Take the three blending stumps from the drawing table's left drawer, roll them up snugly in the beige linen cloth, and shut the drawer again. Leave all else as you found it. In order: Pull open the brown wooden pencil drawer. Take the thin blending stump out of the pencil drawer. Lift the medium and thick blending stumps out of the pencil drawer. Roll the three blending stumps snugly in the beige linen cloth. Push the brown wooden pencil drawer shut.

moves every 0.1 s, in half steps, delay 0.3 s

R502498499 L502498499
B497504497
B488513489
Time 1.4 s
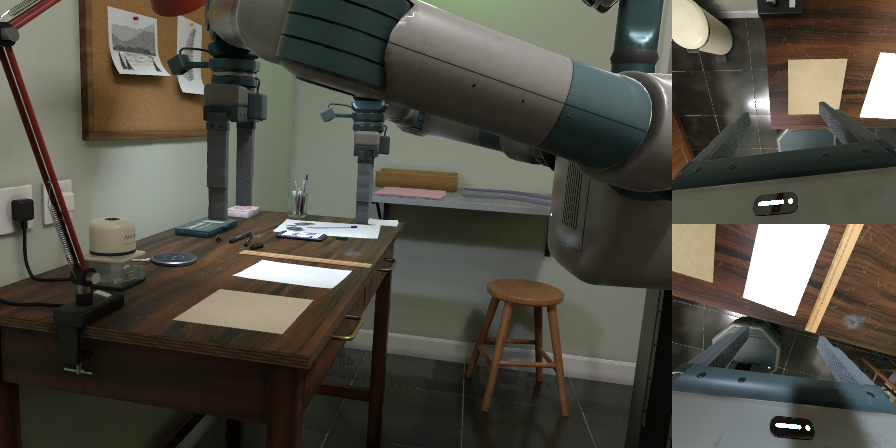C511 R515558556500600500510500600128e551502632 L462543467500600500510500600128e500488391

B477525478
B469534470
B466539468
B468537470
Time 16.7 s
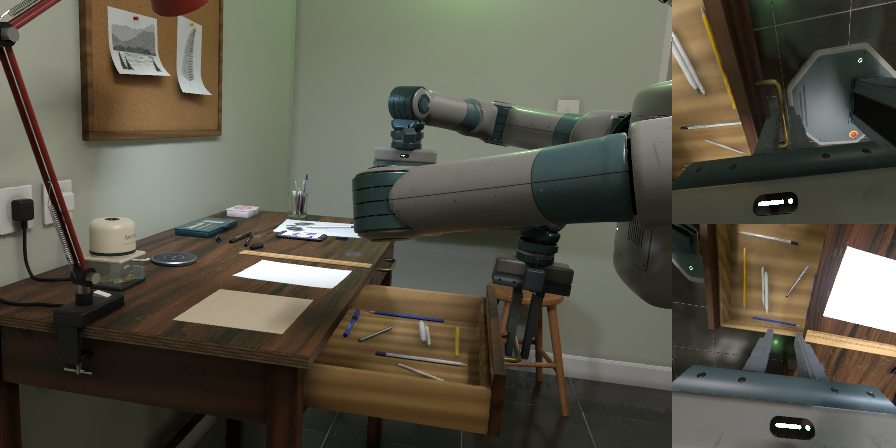C511 R536566567500600500402500522040e600506622 L585609507493600501597508478016e519536460

L501400497
L501392497
L503410497
L501442497
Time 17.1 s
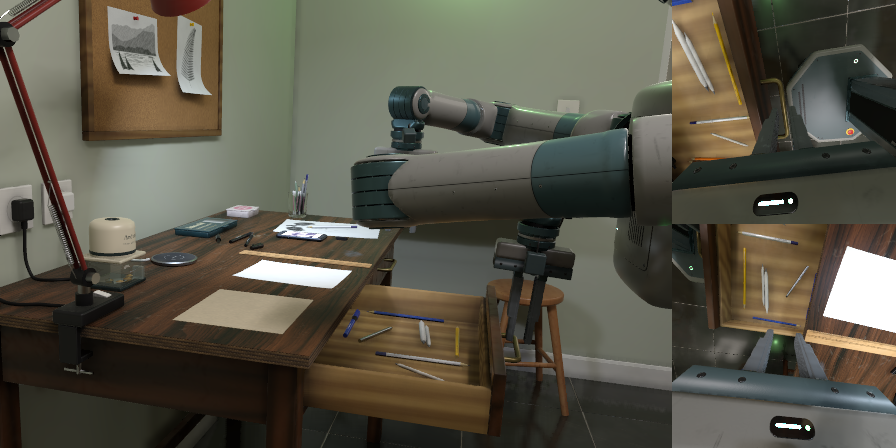C511 R536566567500600500402500522040e600505622 L585600507493600501597507478020e518531460

hold
hold
hold
hold
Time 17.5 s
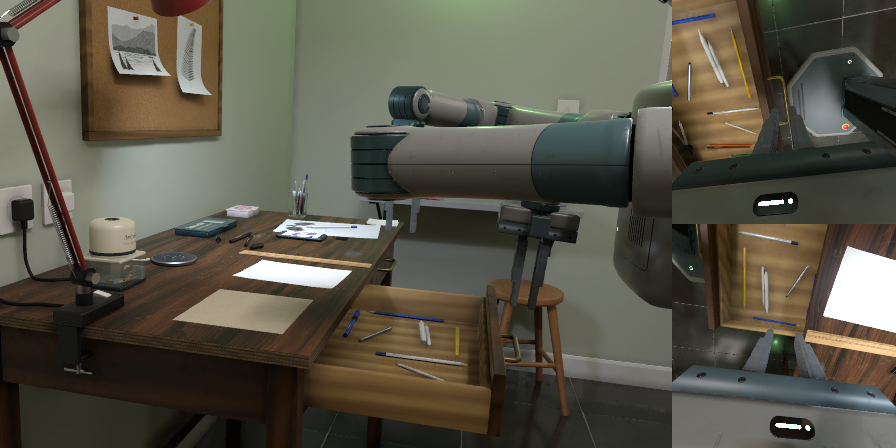C511 R536566567500600500402500522040e600505622 L585585507493600501597507478020e518521461

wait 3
L502500499
hold
hold
L476498491502484499500
L451496485502468499500
L432496480503454497500
L427496478501448497500
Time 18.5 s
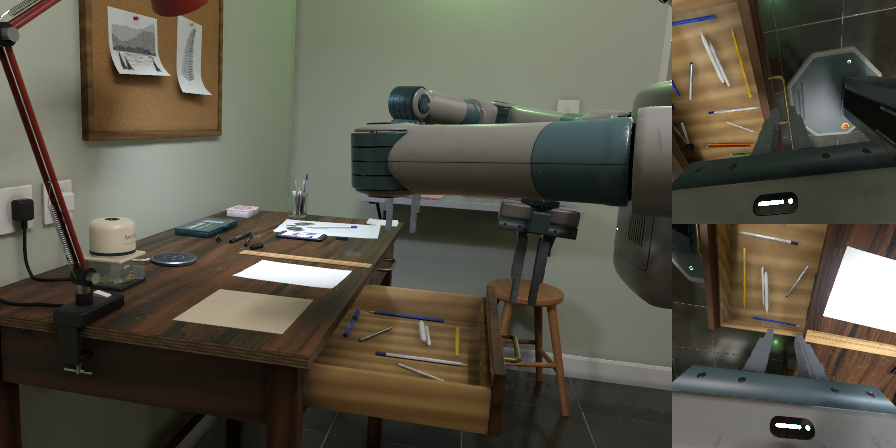C511 R536566567500600500402500522040e600506622 L585584507493600501597507478020e518521462

L426496481501446497500
L426496481501448497500
L424496482503448497500
L425496479503448497500
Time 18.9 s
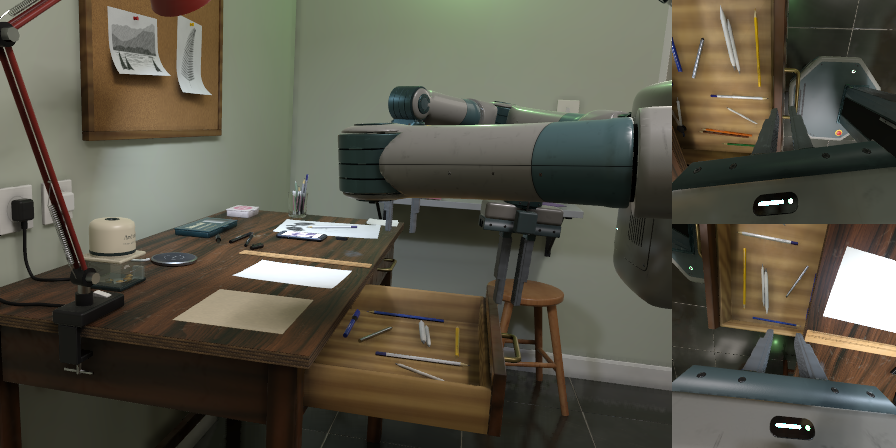C511 R536566567500600500402500522040e600506621 L576584505495600501600505499020e513521452

L425496479501448497500
L426496481501448497500
L426498483501448497500
L430500481501446497500
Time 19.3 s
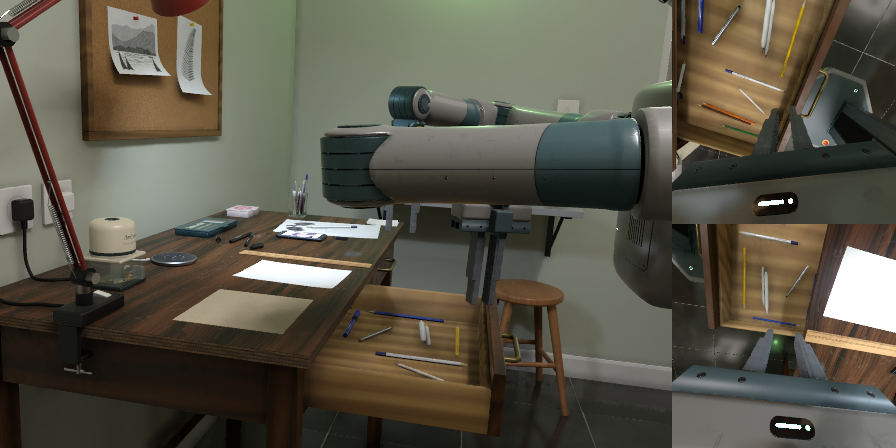C511 R536566567500600500402500522040e600506622 L563584502497600500596503529020e507522440

L437508482501446497500
L445518485501450497500
L453544488502464499500
L460572490
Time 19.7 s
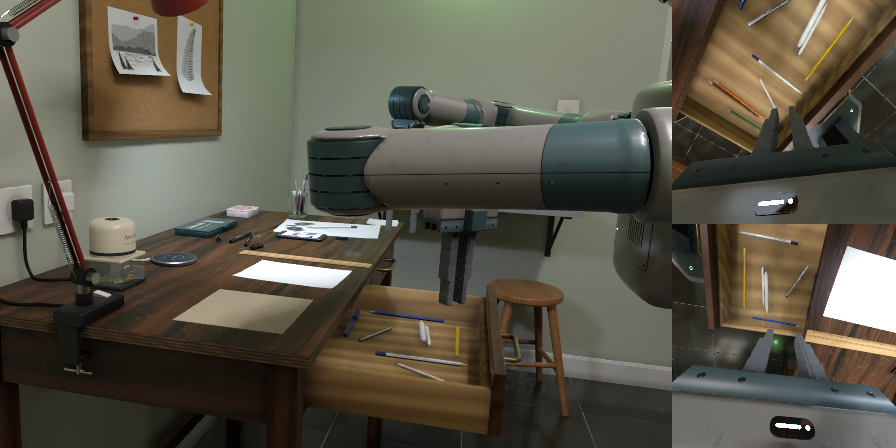C511 R536566567500600500402500522040e600506622 L551584499499600500583501556020e504522429

L472602491
L487616495500498500500
L497588497
L501548497
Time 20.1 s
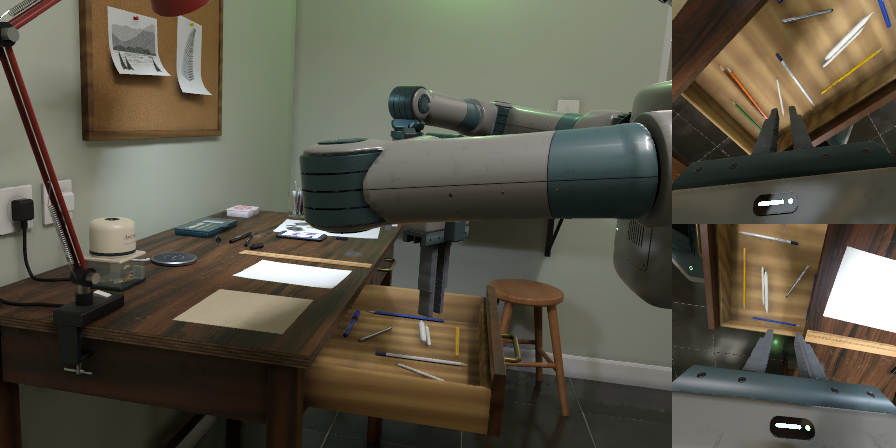C511 R536566567500600500402500522040e600506622 L542590497500600500567500574020e503527422

hold
hold
hold
L502522499
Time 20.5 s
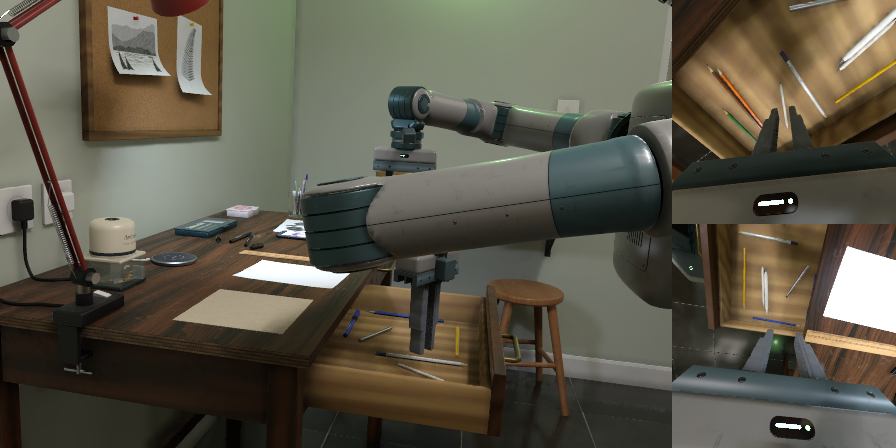C511 R536566567500600500402500522040e600506622 L540605497500600500567500574020e504537420

L502544499501498502500
L502558499
L502552499
L502534499
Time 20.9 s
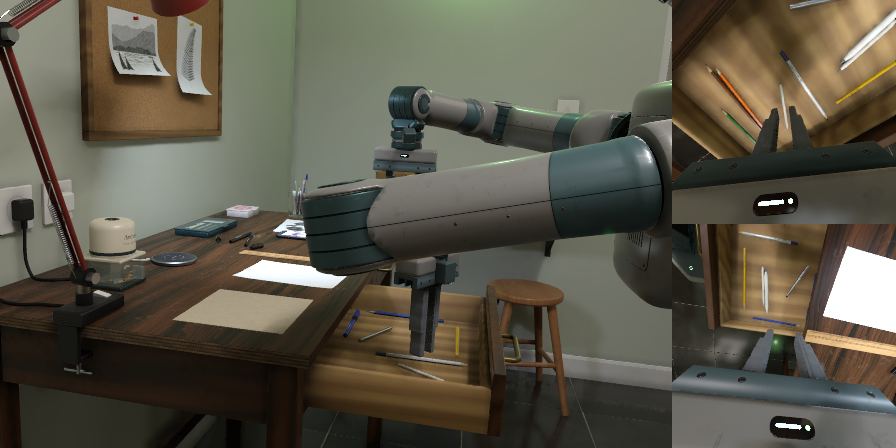C511 R536566567500600500402500522040e600506622 L540606497500600500567500574020e504538419

hold
hold
hold
L502498499500500500494
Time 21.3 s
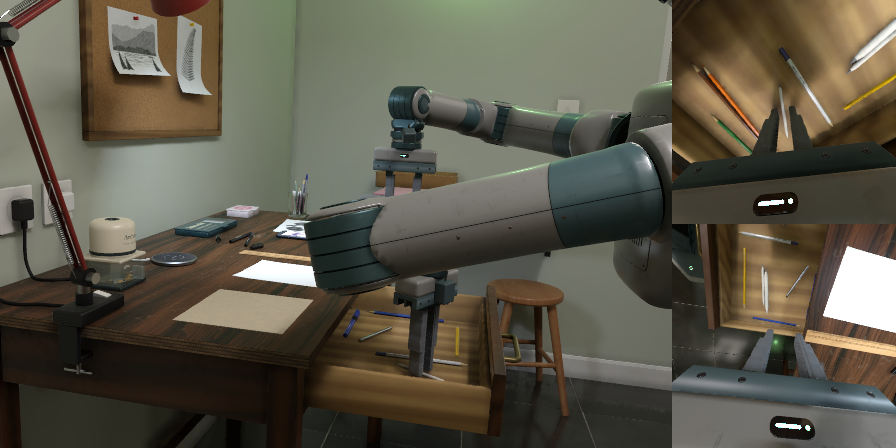C511 R536566567500600500402500522040e600506622 L540615497499600500566500575020e506543419

hold
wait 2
L501498497500500500495
hold
L501498497502500499497
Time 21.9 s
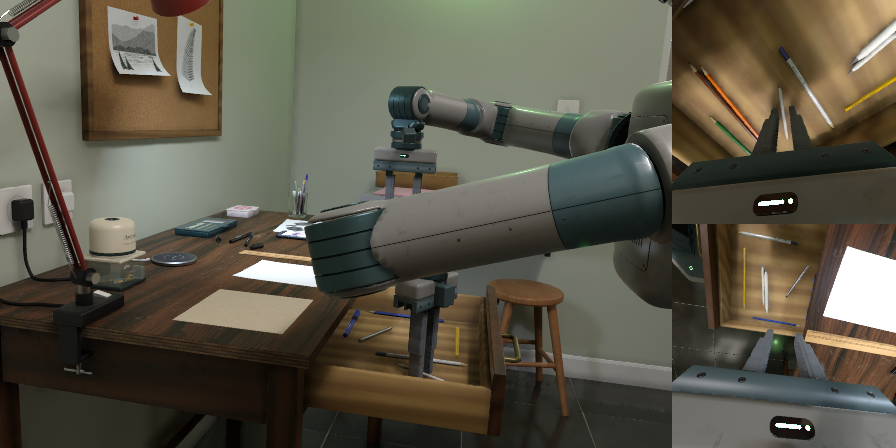C511 R536566567500600500402500522040e600506622 L540615497499600500566500575013e506544419

hold
hold
hold
R507506490500532500500 L500468500
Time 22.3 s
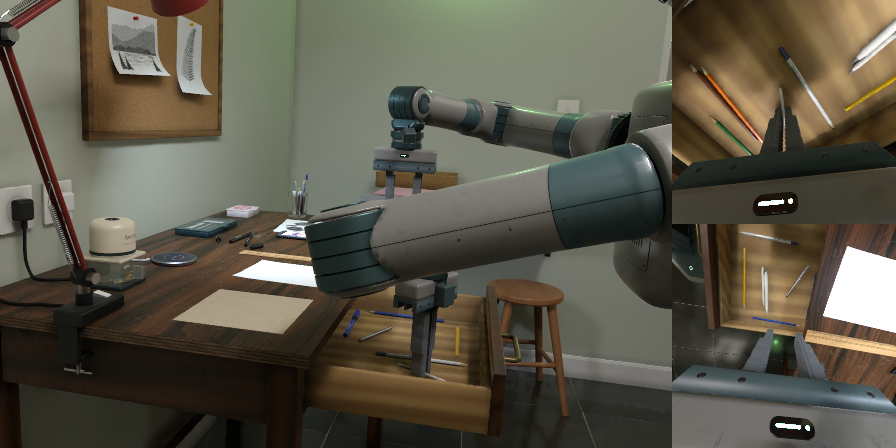C511 R536566567500600500402500522040e600506622 L540615497500600500566500575005e506544419

R511514482502564499497 L502436499
R515522476502588499500 L502400499
R516524473500596500500 L501382497
R516526473500598500500e492504497 L498374496
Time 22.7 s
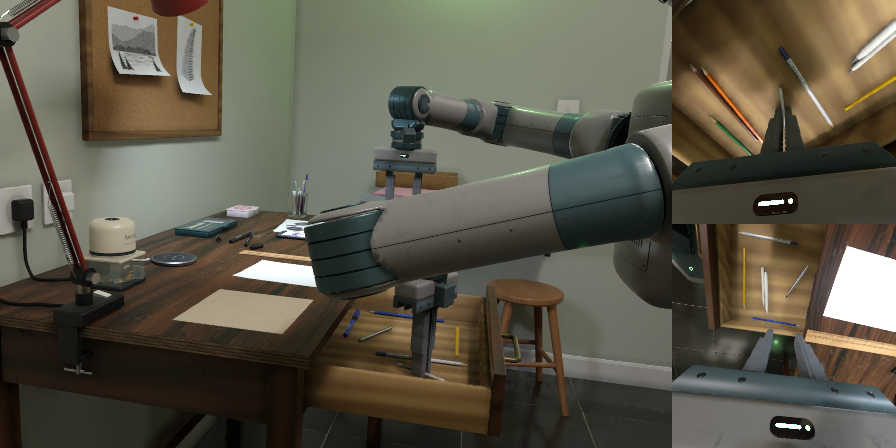C511 R536566567500600500403500525040e600506622 L540615497500600501566499575005e506544419

R517526475500600500500 L492378497498502501500
R517526475500600500500 L476398496498510501500
R516526473500600500496 L455420494498520501500
R518526472500600500500 L429450493500532500500
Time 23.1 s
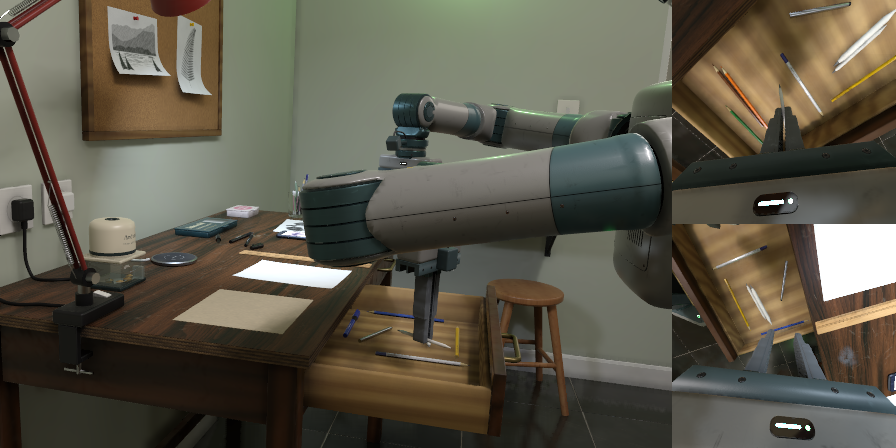C511 R539571562500600500434500575037e599507621 L540595497500600501566499575005e503530420

R516526473500600500500 L409472493500540500500
R516524473500600500500 L393488491500546500500
R518526472500598500500e489506496 L386496490501548502500e497488464
R516526473500598500500 L384498491501548502500e497486469
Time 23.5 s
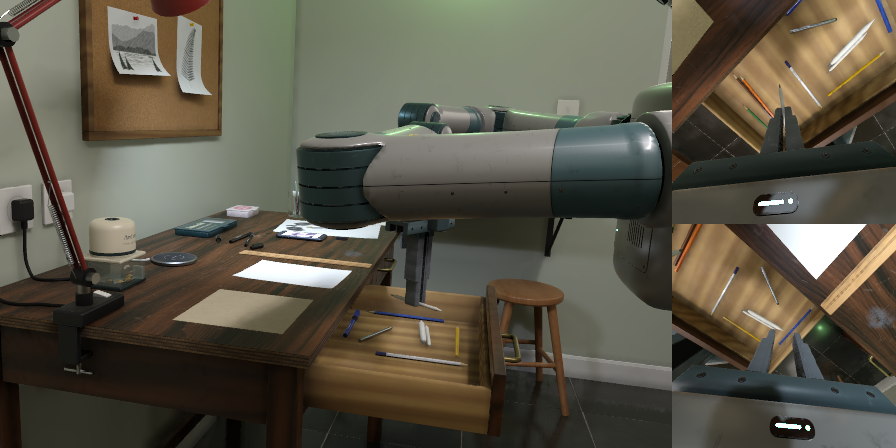C511 R541575559500600500478500598033e598508621 L534583496499600500573500568005e502523418

R518526472500598500500 L384500491501548502500
R518526472500600500500 L386500490501550502500
R517526475500600500500 L383500489501550502500
R517526475500600500500 L383498489502550504500
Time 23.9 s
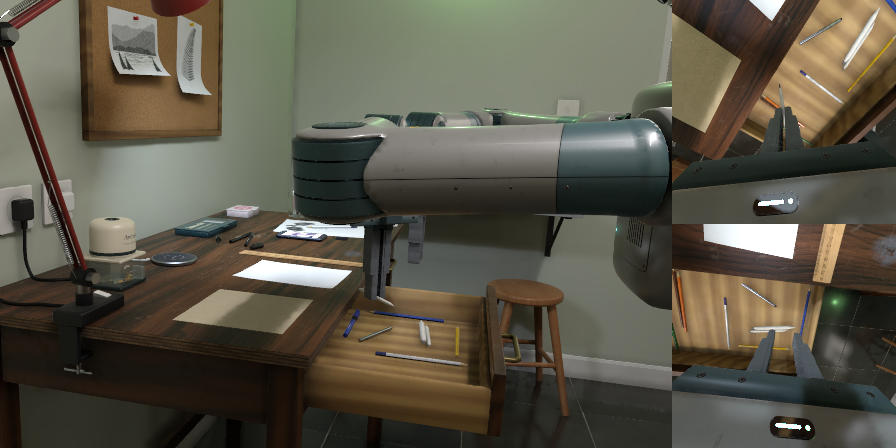C511 R543579555500600501533499594033e596509620 L516582495500600500588500547005e501521411

R515524476500600500500 L383498489502550504500
R513526476501600502500e487512495 L384498491502550504500
R514528478501598502500 L384498491501550502500
R514538478501588502500 L384498491501548502500
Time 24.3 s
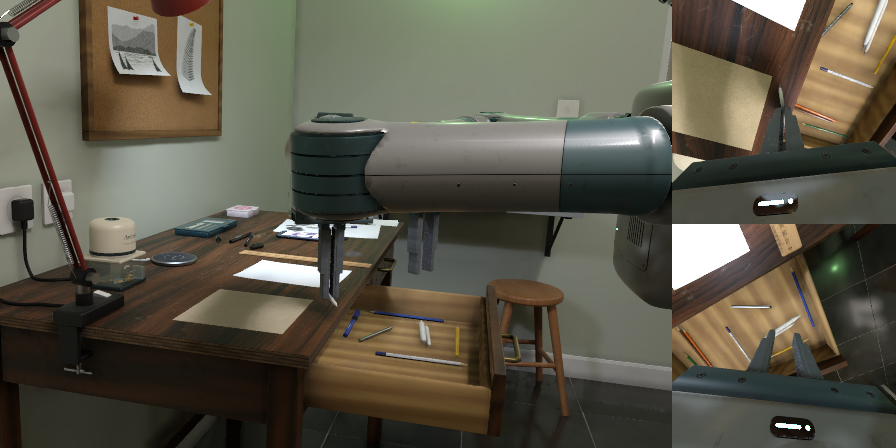C511 R546584551501600500579499561033e594512620 L496582494501600500598499520005e501520409

R514554478500574500500 L391500492499546503500
R511582482498548501500 L422500493500534504500
R508598488
R506580495
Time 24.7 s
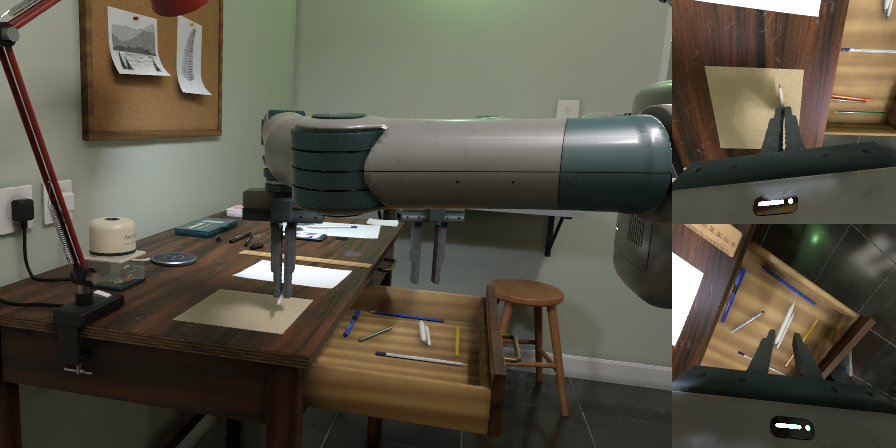C511 R548589547500600501599500510033e592514619 L477582493501600501600499492005e501519410

R505544498500502500500
hold
hold
hold
